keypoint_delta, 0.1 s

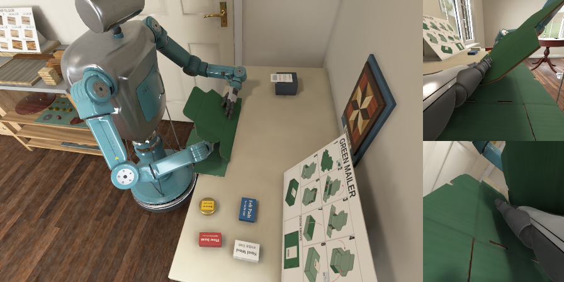R -76 854 724, 5 95 32, 50 -30 81, 26, tips 56 104 75, 27 140 100, 2 149 107. L -25 804 933, -64 72 -26, -18 19 96, 32, tips 55 -104 74, 28 -146 94, 5 -156 99. Base. Camera 1561, -7 74 66, 100 10 0

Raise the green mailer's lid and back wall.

R480496464503496508486508482t500500500i500502497m499486511 L499504498501496491495504520t500500500i498503503m496507507 B500500500
